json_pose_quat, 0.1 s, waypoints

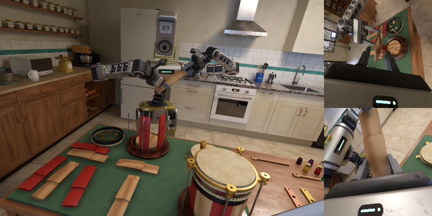R 388 -110 366, -45 77 -45, 89 32 -33, 54. L 369 6 428, 11 -84 -53, -45 43 -78, 41. Base. Camera 1233 -433 572, -87 33 -36, 32 94 8
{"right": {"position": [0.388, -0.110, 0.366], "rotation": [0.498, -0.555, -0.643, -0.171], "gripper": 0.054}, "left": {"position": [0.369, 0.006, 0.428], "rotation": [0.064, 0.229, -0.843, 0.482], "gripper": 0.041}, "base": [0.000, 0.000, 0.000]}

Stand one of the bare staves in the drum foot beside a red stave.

{"right": {"position": [0.389, -0.111, 0.366], "rotation": [0.495, -0.558, -0.643, -0.172], "gripper": 0.044}, "left": {"position": [0.370, -0.003, 0.422], "rotation": [0.064, 0.229, -0.844, 0.480]}}
